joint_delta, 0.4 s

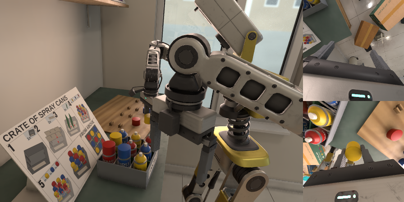R joints 102 36 -107 118 -86 77 60, 363 -107 136, 0 -1 -100, 36 -93 0, 43. L joints 121 74 -97 100 -77 111 -118, 386 395 308, 0 0 -100, -57 82 0, 110. Torso joints 467. Base. Camera 496 709 566, -15 -91 -38, -99 14 6

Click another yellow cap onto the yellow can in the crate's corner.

R496310552335550528524488 L500500500499501500500500 B500500500
